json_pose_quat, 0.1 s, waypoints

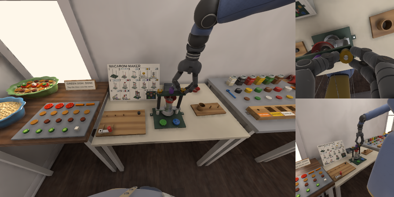R 639 -134 237, 1 1 -100, -11 -99 -1, 19, tips 0 -21 176, 15 21 177, -15 20 178. Head 8 42. Camera 138 7 587, 74 11 -67, 14 -99 0
{"arm": {"position": [0.639, -0.134, 0.237], "rotation": [0.003, -0.998, 0.058, -0.004], "gripper": 0.019, "thumb": [0.000, -0.021, 0.176], "index": [0.015, 0.021, 0.177], "middle": [-0.015, 0.020, 0.178]}, "head": [0.139, 0.730]}

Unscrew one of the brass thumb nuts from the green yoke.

{"arm": {"position": [0.638, -0.134, 0.237], "rotation": [0.004, -0.967, -0.255, -0.005], "gripper": 0.004, "thumb": [0.000, -0.013, 0.173], "index": [0.015, 0.014, 0.175], "middle": [-0.015, 0.014, 0.175]}, "head": [0.122, 0.729]}
